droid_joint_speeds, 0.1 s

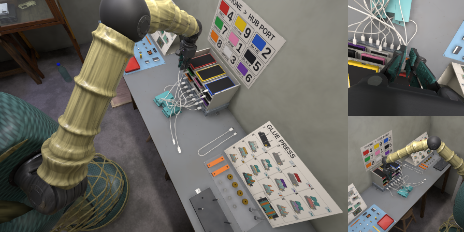R joints 135 -3 2 80 3 -58 29, 863 -166 207, -5 2 -100, 46 89 0, 11. Torso joints 653. Base. Camera 191 -501 943, 44 21 -87, 59 -80 10

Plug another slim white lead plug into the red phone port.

[0.01, 0.00, 0.00, 0.01, 0.00, 0.01, 0.00, 1.00, 0.000, 0.000, 0.000, 0.00]
